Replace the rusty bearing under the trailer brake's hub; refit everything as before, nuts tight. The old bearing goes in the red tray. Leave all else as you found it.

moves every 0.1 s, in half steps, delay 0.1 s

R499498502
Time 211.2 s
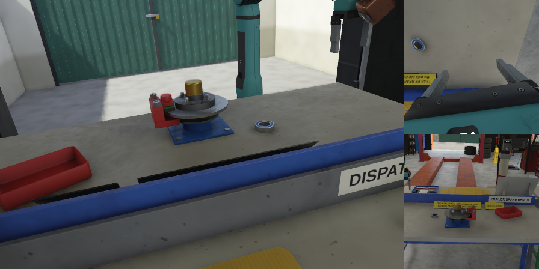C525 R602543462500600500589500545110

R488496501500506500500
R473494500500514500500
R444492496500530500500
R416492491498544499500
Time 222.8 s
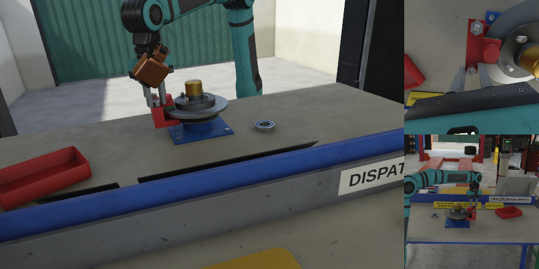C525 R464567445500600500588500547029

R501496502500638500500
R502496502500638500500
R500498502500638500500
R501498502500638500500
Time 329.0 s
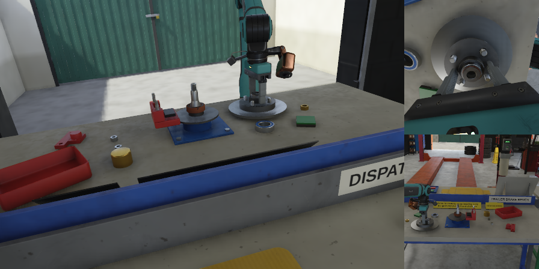C525 R542586492500600500474500597067

R498462501
R494436498
R485420494
R460414479
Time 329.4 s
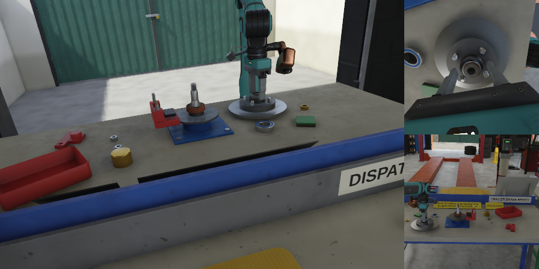C525 R542580492500600500474500597067

R433416464
R408424449
R395436441
R388446440
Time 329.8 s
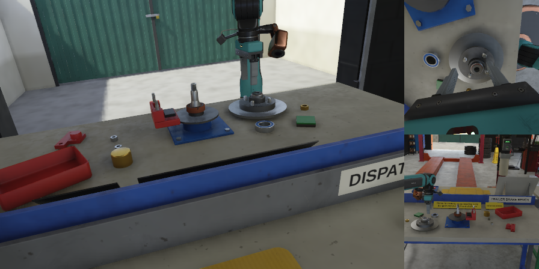C525 R532566487501600500474500597067

R384454437
R382460436
R382468436499500502503
R384476437
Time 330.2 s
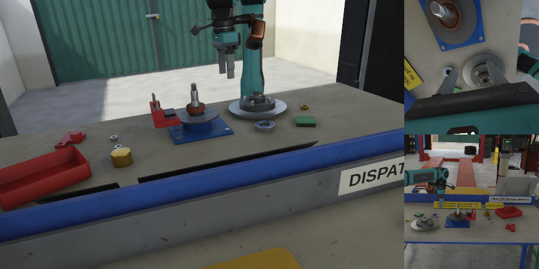C525 R513557475501600500474500597067

R389484440
R411496452
R438506467
R469508484
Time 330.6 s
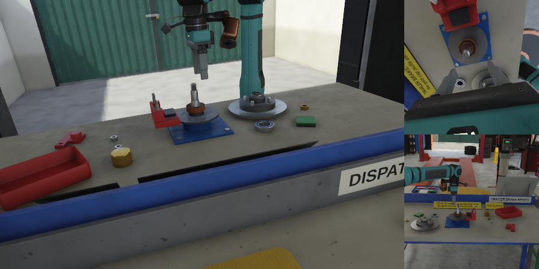C525 R494554465501600500474500597070

R487504495
hold
hold
hold
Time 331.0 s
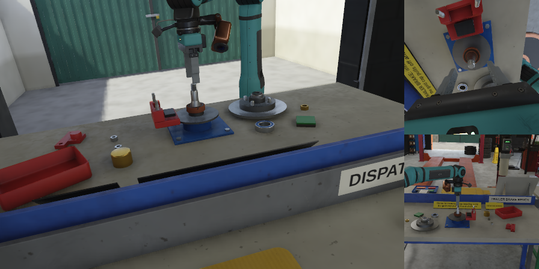C525 R490556462500600500474500597070

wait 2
R501512502
R501530502
R501558502
R501576502
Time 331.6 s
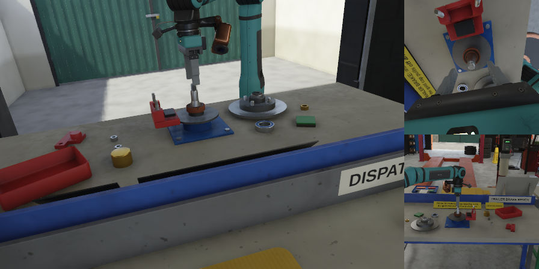C525 R490558462500600500474500597070

R501586502
R501582502
R501564502
R501544502
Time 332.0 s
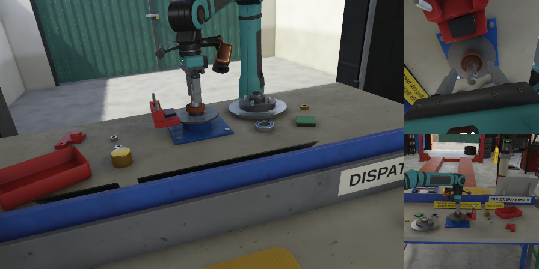C525 R490572462500600500474500597070

R501522502
R501508502500500500460
R501500504500500500460
R501498504500500500460
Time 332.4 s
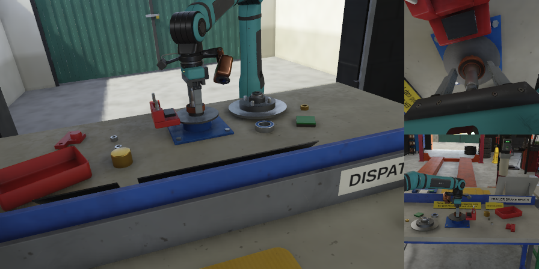C525 R490578462500600500474500597064

R499498502500500500490
R499496502500500500490
R499488502500500500490
R501478502
R501462502
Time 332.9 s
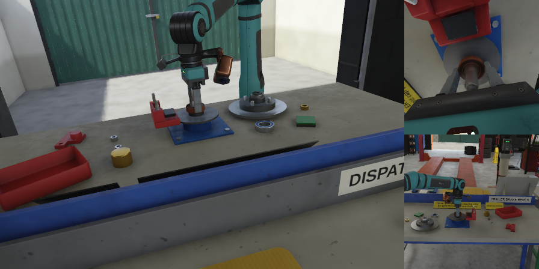C525 R490578462500600500474500597056

R501444502
R501418504
R501402504
R501394504
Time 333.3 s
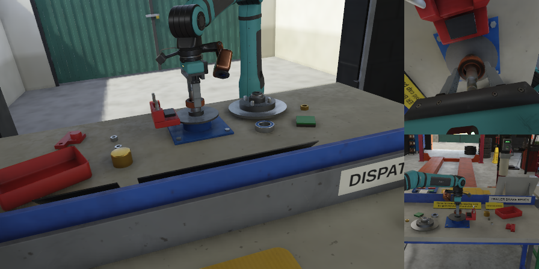C525 R490571462500600500474500597056

R500410500
R499418498
R493420496500504500500
R466440479500522500500
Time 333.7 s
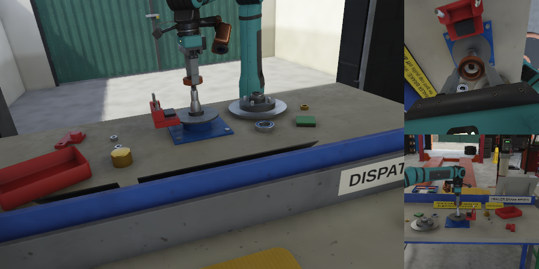C525 R490555462500600500474500597056

R434468458500540500500
R408498438500556500500
R398514430500562500500
R394520429500566500500
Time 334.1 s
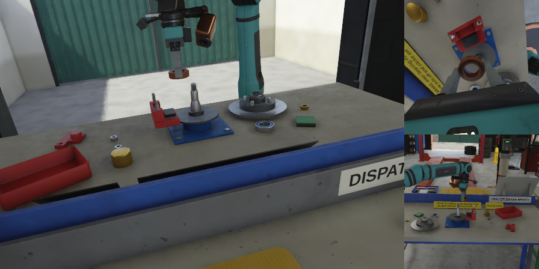C525 R478550454501600500498500600056

R395524430500566502500
R393526430500566502500
R397528431499566502500
R395530430498566501500
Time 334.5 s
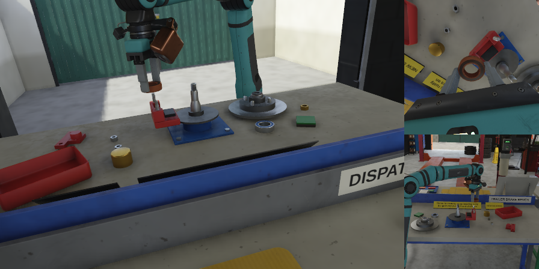C525 R460555441501600501537499593056

R396532429498564501500
R395534430498564501500
R396534430500564503500
R397534431500564503500
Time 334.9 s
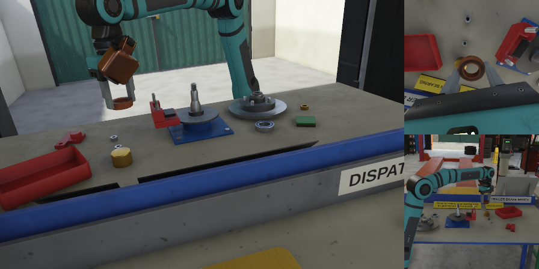C525 R441561429501600500570499571056

R398534431499564501500
R397536430500564500500
R397536430500564500500
R398538431500564500500
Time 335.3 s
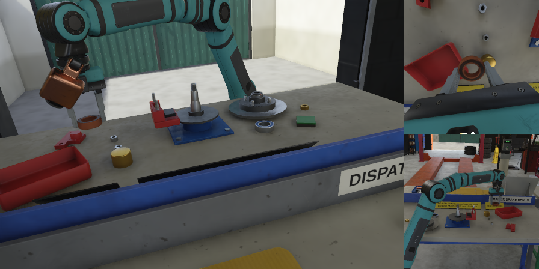C525 R423567416501600500592499539056

R398538430499564502500
R402538433499560502500
R409536437500556502500
R427532451500546502500
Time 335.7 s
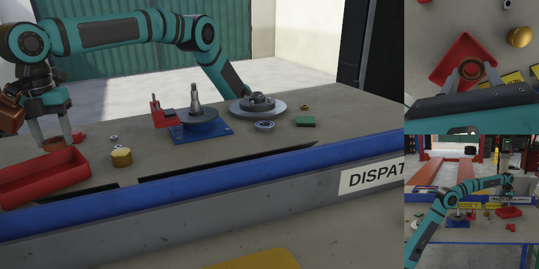C525 R406575404500600500600500502056

R447524467498534500500
R472510484498518500500
hold
hold
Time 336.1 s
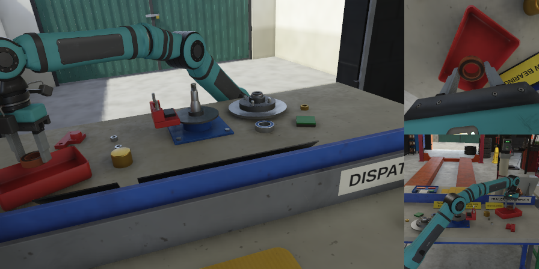C525 R396579398500600500598499482056

hold
R502498502
hold
hold
